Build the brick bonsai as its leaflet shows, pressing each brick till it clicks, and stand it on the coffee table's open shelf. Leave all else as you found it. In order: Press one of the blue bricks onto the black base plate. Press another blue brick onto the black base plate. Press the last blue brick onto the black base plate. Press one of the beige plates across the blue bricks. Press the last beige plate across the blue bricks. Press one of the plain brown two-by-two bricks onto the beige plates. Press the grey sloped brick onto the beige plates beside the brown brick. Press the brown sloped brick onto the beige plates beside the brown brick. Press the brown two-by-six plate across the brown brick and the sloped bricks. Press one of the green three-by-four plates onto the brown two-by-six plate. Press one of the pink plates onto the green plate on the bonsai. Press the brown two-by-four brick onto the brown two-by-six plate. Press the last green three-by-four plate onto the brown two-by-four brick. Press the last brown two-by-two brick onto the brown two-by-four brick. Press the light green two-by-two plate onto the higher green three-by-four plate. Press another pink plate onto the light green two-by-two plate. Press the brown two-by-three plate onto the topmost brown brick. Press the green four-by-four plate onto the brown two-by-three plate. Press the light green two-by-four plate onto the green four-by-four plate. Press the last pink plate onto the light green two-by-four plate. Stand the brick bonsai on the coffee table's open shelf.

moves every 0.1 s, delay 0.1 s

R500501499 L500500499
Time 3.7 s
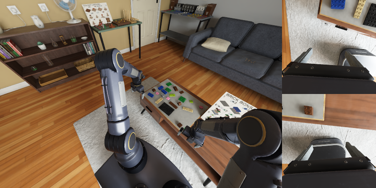C550 R578676295500600500575500434110e564549263 L492666388500600500575500434110e469554336 E541550

B501502501
B505507503
B509515505
B514522507
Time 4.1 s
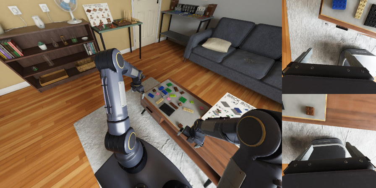C550 R578676295500600500575500434110e565550262 L492665388500600500575500434110e469554336 E541550

B518529510
B522535512
B525541514
B528547516
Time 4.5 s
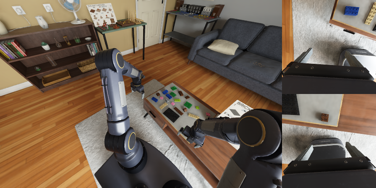C550 R578676295500600500575500434110e565550260 L492665388500600500575500434110e470554334 E541550

B531551518
B533555519
B536558521
B536559520
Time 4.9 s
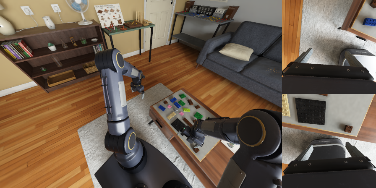C550 R578677295500600500575500434110e566550259 L492666387500600500575500434110e471554333 E541550

B537562521
B536560521
B536558521
B535556520
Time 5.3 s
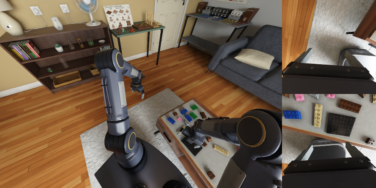C550 R578676295500600500575500434110e566549259 L492665388500600500575500434110e471554333 E541550

B533554519
B531552518
B529547516
B525540514
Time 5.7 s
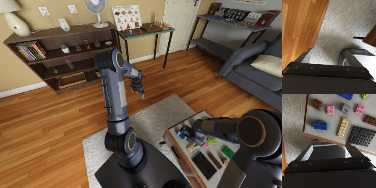C550 R578676294500600500575500434110e566549259 L492666387500600500575500434110e470554333 E541550

B522535512
B518529510
B514522508
B509515505
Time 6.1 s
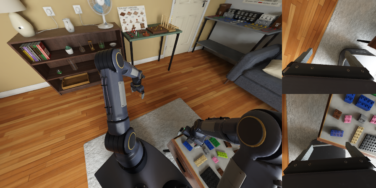C550 R578676294500600500575500434110e565549261 L492666387500600500575500434110e470554334 E541550

B504507502
hold
hold
hold
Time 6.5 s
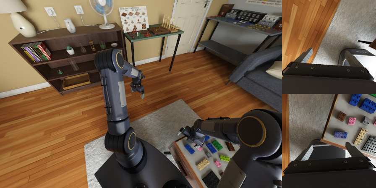C550 R578676295500600500575500434110e564549263 L492665387500600500575500434110e469554336 E541550

hold
hold
hold
E491500
E471500
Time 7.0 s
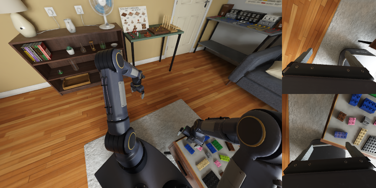C550 R578676295500600500575500434110e564549263 L492665388500600500575500434110e469554336 E541550

E442501
E412501
E383501
E360501
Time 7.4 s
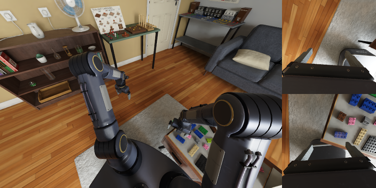C550 R559676313500600500589500455110e554549278 L453665381500600500589500455110e443554325 E527550

E345501
E338501
E341501
E350501
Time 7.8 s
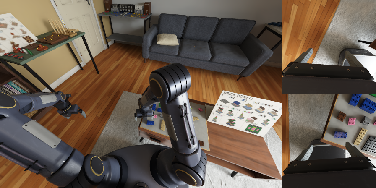C550 R497676332500600500598500519110e514549302 L371665321500600500598500519110e398554271 E489550

E369501
E394501
E426501
hold
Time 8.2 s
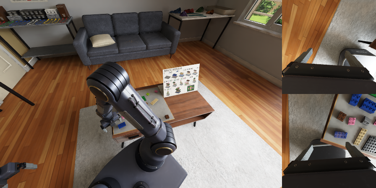C550 R445676316500600500574500568110e475549299 L343665240500600500574500568110e392554211 E457550

hold
hold
hold
hold
hold
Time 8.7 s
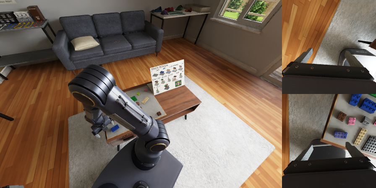C550 R436676310500600500566500575110e468549296 L343665224500600500566500575110e395554201 E451550

hold
R508501508500502500460
R515503517500504500500
R519512523500507500500
R518523523500510500500
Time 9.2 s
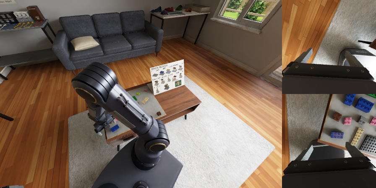C550 R440677315500600500569500572104e469549299 L343665224500600500566500575110e394554201 E451550

R513531516500510501500
R507534508500509501500
R503530503500507500500
R501523501501504500500
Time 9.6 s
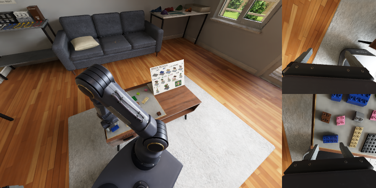C550 R445690320500600499579500561070e464556308 L343665224500600500566500575110e395554201 E451550

R501513500
hold
hold
hold
R501505504
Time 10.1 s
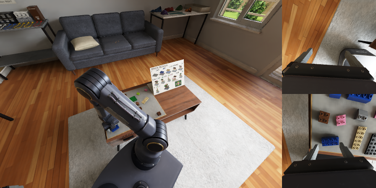C550 R445694320500600500580500560070e459561310 L343665224500600500566500575110e395554201 E451550

R501509508499501500500
R501508506
R501505502
R501505500
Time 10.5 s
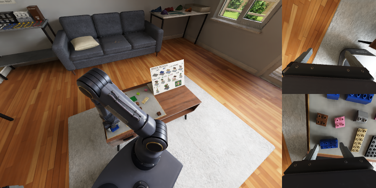C550 R445697322500600499581500559070e459563313 L343665224500600500566500575110e395554201 E451550

R501506500
R500506500
R500504500
hold
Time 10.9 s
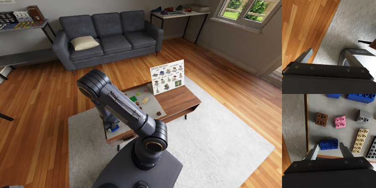C550 R445699322500600499581500559070e458565313 L343665224500600500566500575110e395554201 E451550

hold
R501501500500500501460
R501501500500500501460
R501501500500500500460
hold
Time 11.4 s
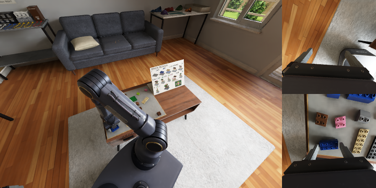C550 R445699322500600500581501559070e458565314 L343665224500600500566500575110e395554201 E451550

R500501500500500500460
R500501501500500500460
R501501501500500500490
R501501500500500500490
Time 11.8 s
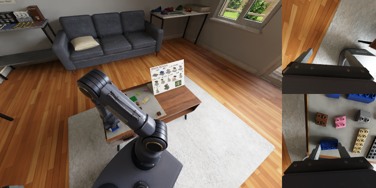C550 R445699322500600499581500559056e458565314 L343665224500600500566500575110e395554201 E451550

R501501500500500500490
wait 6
R501502500
hold
hold
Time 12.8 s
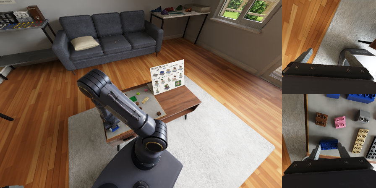C550 R445699323500600499581500559056e458565314 L343665224500600500566500575110e395554201 E451550

R504492501500497500500
R510482504500493500500
R521480509500485500500
R532486515500477500500
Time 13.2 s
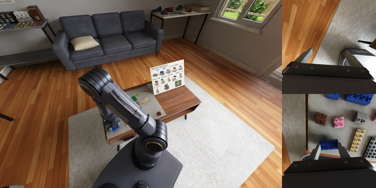C550 R448693324500600499576501565056e464559315 L343665224500600500566500575110e395554201 E451550

R537492518500472500500
R537496518501470500500
R536499517501469500500
R535500516500469500500
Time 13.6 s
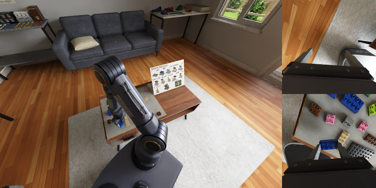C550 R461690330500600500548501588056e474556323 L343665224500600500566500575110e394554201 E451550

R534501516500468500500
R535501516501468500500
R535502517501469500500
R536502517500470500500
